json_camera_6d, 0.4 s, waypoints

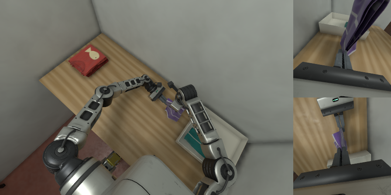R 163 38 731, 0 26 96, 64 -74 20, 4. L 132 35 867, 71 68 18, -64 73 -25, 3. Base. Camera 1653, 8 -34 -94
{"right": {"position": [0.163, 0.038, 0.731], "rotation": [-0.765, -0.622, 0.166, 0.644, -0.737, 0.204], "gripper": 0.004}, "left": {"position": [0.132, 0.035, 0.867], "rotation": [0.299, -0.062, -0.952, -0.641, 0.727, -0.248], "gripper": 0.003}, "base": [0.000, 0.000, 0.000]}

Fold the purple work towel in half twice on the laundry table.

{"right": {"position": [0.158, 0.044, 0.729], "rotation": [-0.764, -0.622, 0.168, 0.645, -0.742, 0.185], "gripper": 0.000}, "left": {"position": [0.141, 0.024, 0.865], "rotation": [0.223, 0.054, -0.973, -0.640, 0.761, -0.105], "gripper": 0.005}, "base": [0.000, 0.000, 0.000]}
